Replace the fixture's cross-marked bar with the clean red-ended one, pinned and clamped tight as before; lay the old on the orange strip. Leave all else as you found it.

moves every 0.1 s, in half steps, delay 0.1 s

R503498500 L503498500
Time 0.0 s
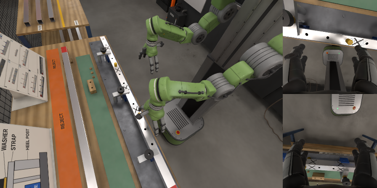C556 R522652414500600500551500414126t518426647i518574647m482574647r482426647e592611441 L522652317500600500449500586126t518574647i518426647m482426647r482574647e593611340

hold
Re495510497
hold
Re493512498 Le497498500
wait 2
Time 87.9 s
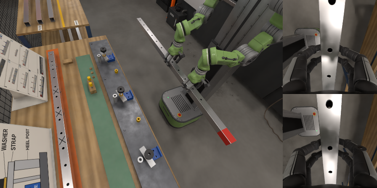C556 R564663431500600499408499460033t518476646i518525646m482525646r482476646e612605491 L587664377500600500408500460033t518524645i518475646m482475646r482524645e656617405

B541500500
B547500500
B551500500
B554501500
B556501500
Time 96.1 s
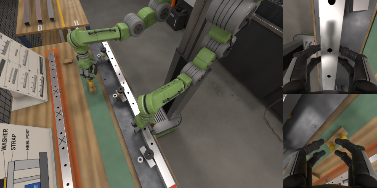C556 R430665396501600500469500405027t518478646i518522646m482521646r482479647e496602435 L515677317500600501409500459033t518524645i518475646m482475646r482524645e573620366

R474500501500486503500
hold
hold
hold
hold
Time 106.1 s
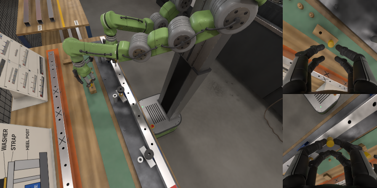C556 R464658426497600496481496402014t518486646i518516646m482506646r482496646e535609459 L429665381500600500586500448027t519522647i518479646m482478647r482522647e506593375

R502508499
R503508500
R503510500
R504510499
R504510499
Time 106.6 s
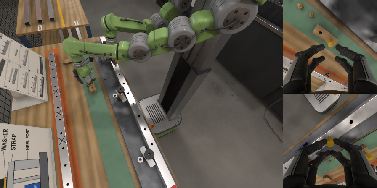C556 R464661426497600496481496402014t518486646i518516646m482506646r482496646e535611459 L429665381500600500586500448027t519522647i518479646m482478647r482522647e506593375

R502510499
R502510499
R503510500
R503508500
R503508500
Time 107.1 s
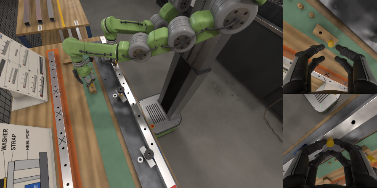C556 R464664426497600496481496402014t518486646i518516646m482506646r482496646e536612459 L429665381500600500586500448027t519522647i518479646m482478647r482522647e506593375

R504510499
R503510497
R502508499
R503504500
hold
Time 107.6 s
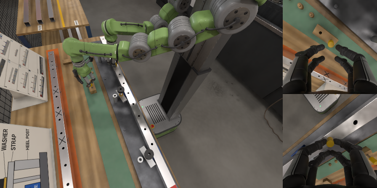C556 R464667426497600496481496402014t518486646i518516646m482506646r482496646e536613459 L429665381500600500586500448027t519522647i518479646m482478647r482522647e506593375

hold
hold
Rt500506498i500490497m500490496r500510496 L504508499
Rt500499500i500499500m500499500r500501500 L504516499
Ri500501500m500501500r500499500 L505522496
Rt500499500i500501500m500501500r500499500 L505526496
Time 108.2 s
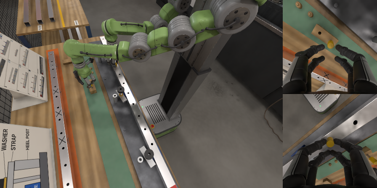C556 R464667426497600496481496402016t518485646i518517646m482507647r482495647e536613459 L429667381500600500586500448027t519522647i518479646m482478647r482522647e506593375

R502498499t500498500i500502500m500502499r500498499 L506524498
Rt500497500i500502500m500502500r500498500 L504518499t500497500i500502500m500503500r500497500
Rt500492500i500508500m500512500r500488500 L504510499t500495500i500505500m500505500r500495500
Rt500494500i500506500m500512500r500485500 L504504499t500495500m500505500r500495500
Rt500497500i500503500m500510500 L504502499t500495500i500505500m500505500r500495500
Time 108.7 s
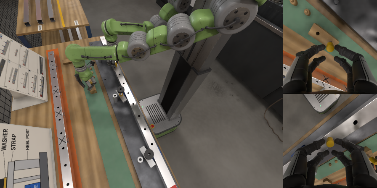C556 R464667425497600496481496402028t518479646i518522647m482514647r482488647e536613459 L430673380500600500586500448021t519518647i518481646m482481647r482519647e505591375

Ri500499500 Lt500495500i500505500m500505500r500495500
Rt500501500i500498500 Lt500499500i500499500m500505500r500495500
Ri500498500m500501500 Li500499500m500506500r500494500
Lm500506500r500494500
Li500501500m500506500r500494500
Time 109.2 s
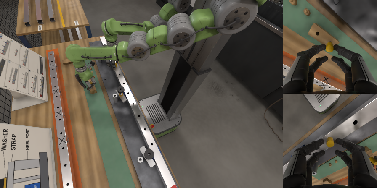C556 R464667425497600496481496402029t518478646i518522647m482521647r482478647e536613459 L430673380500600500586500448018t519516647i518482647m482489647r482511647e505591375

Lm500506500r500494500
Lt500496498i500505498m500504498r500496498
Lt500491496i500513495m500510494r500490494
Lt500486494i500519492m500516490r500484490
Lt500486494i500520491m500517490r500483490
Li500520492
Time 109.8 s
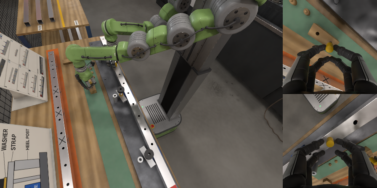C556 R464667425497600496481496402028t518478646i518522647m482522647r482478647e536613459 L430673380500600500586500448014t519514646i518484646m482495645r482505645e505591375

Lt500487495m500516492r500484492
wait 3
L504496499
L505496496
hold
hold
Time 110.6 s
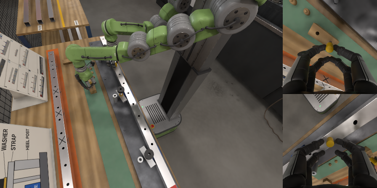C556 R464667425497600496481496402028t518478646i518522647m482522647r482478647e536613459 L430673380500600500586500448014t519514646i518484646m482495645r482505645e505591375

hold
R503478500 L504492499
R503456500 L506484500
R501438502 L504476502
R498432507501494502500t500497500i500503500m500504500r500497500 L504472502
R477448525503476500500t500491500i500509500m500509500r500491500 L504468502
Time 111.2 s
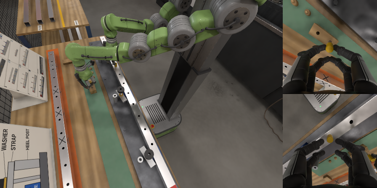C556 R464659426497600496481496402028t518478646i518522647m482522647r482478647e535610459 L430670380500600500586500448014t519514646i518484646m482495645r482505645e506593375

R456472547504456499500t500486500i500514500m500514500r500486500 L503462500
R439490564504442499500t500484500i500517500m500517500r500483500 L503458500499500498500
R431502573504436499500t500483500i500518500m500518500r500482500 L502452499
R431504570506438500500t500482500i500518500m500519500r500482500 L502446499
R440502563506444500500t500482500i500519500m500519500r500481500 L504442499
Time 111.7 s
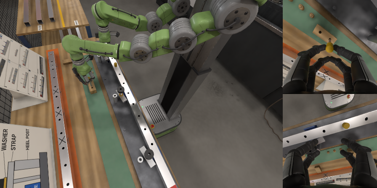C556 R451652439499600497522498403065t518459647i518540647m482540647r482460647e525608457 L430660380500600500586500448014t519514646i518484646m482495645r482505645e507594375

R456502549504456502500t500484500i500517500m500517500r500483500 L515444492500506500500
R472500535503470500500 L525452480500514500500
R489498515501484502500 L545470458500530497500
R500498503 L567488437500546497500
L579498423499556498500
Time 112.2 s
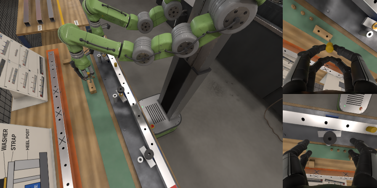C556 R440653451500600499555499417108t518438647i518562647m482562647r482438647e515609458 L434647376499600500579500439014t519514646i518484646m482495645r482505645e511598373

R503498497 L582500421499560498500
L583500422500560497500
L585502424500560497500
L587502429497562497500
L592502438497562497500
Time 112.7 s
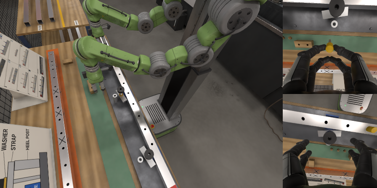C556 R440653451500600499555500417109t518437647i518562647m482562647r482438647e514610458 L456647356499600500536501407014t519514646i518484646m482495645r482505645e530608364

L596502448499562496500
L598504457499562496500
L599504464500564497500
L600504469499564498500
L598504470499562498500
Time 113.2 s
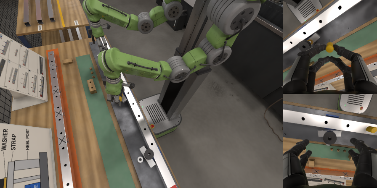C556 R440653451500600499555500417109t518437647i518562647m482562647r482438647e514610458 L481648343499600500478500402014t519514646i518484646m482495645r482505645e552610362

L593506472499558496500
L577504478499548496500
L556504485499534498500
L530502492499518498500
L510502496500506497500
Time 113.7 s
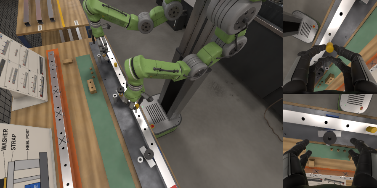C556 R440653451500600499555500417109t518437647i518562647m482562647r482438647e514610458 L502649336499600500436499423014t519514646i518484646m482495645r482505645e570609366

Le504476502
Le504480502
Re497506500 L504498502
hold
hold
